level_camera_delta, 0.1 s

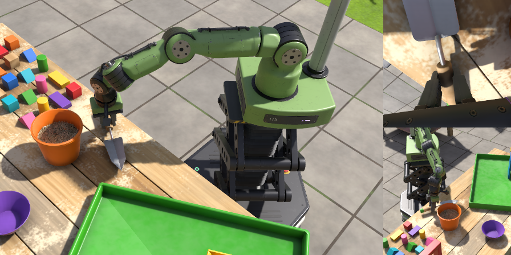R -181 1130 1044, -2 99 16, -95 3 -31, 24. Camera 1165, 6 73 68, 100 -9 0

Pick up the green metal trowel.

R509499490500517499476
